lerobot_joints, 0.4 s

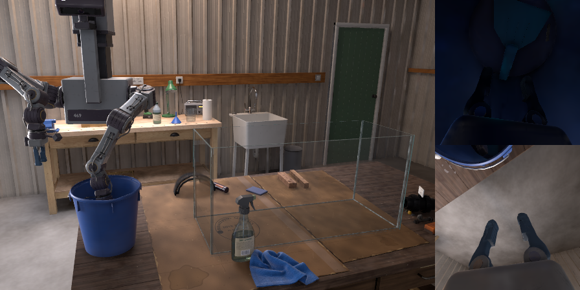R joints 126 22 49 110 55 -23 -98, 370 -149 389, 0 0 -100, 100 1 0, 34. L joints 79 -15 24 70 37 -5 -108, 348 92 106, 8 18 -98, -92 39 0, 48. Torso joints 773. Base. Camera 1717 450 805, -96 7 -26, 7 100 1
{"right_j1.pos": 126.3, "right_j2.pos": 22.3, "right_j3.pos": 48.9, "right_j4.pos": 110.0, "right_j5.pos": 55.1, "right_j6.pos": -23.1, "right_j7.pos": -98.1, "right_grip.pos": 47, "left_j1.pos": 79.5, "left_j2.pos": -15.2, "left_j3.pos": 23.8, "left_j4.pos": 69.6, "left_j5.pos": 37.3, "left_j6.pos": -4.5, "left_j7.pos": -107.9, "left_grip.pos": 67, "t1.pos": 772.9, "forward.pos": 0.0, "left.pos": 0.0, "turn_left.pos": 0.0}

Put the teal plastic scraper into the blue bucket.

{"right_j1.pos": 125.9, "right_j2.pos": 22.2, "right_j3.pos": 48.8, "right_j4.pos": 110.0, "right_j5.pos": 55.0, "right_j6.pos": -22.7, "right_j7.pos": -98.1, "right_grip.pos": 47, "left_j1.pos": 99.4, "left_j2.pos": -10.3, "left_j3.pos": 32.2, "left_j4.pos": 91.7, "left_j5.pos": 41.1, "left_j6.pos": -5.5, "left_j7.pos": -102.9, "left_grip.pos": 67, "t1.pos": 775.6, "forward.pos": 0.0, "left.pos": 0.1, "turn_left.pos": 0.0}
